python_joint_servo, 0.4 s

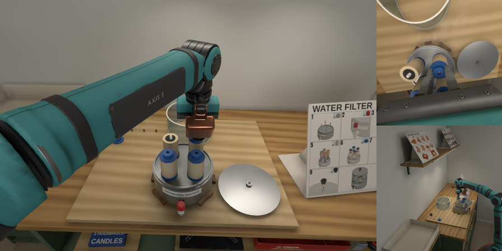R joints 46 4 87 0 89 146, 504 -457 189, 0 0 -100, -21 -98 0, 27. Camera 65 -326 573, 77 -19 -61, -23 -97 1
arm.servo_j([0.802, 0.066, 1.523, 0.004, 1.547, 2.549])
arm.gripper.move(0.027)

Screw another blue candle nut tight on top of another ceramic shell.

arm.servo_j([0.801, 0.066, 1.523, 0.003, 1.547, 2.928])
arm.gripper.move(0.019)
